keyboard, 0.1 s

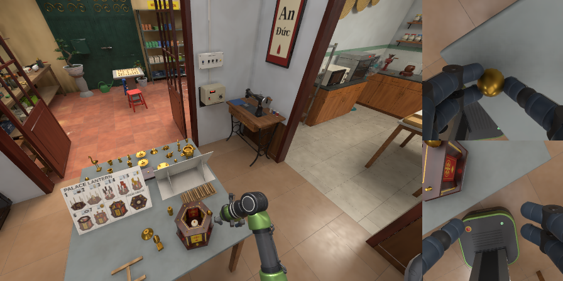R 81 745 356, 0 99 17, 100 -1 2, 53, tips 0 -36 145, 12 35 146, -12 34 146. L -593 1002 60, 0 100 0, 17 0 99, 17, tips 0 18 145, 12 -17 147, -12 -16 146. Base. Head -6 38. Camera 1841, 0 61 79, 100 0 0

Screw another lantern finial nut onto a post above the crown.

L> d2 r22 w2 x15
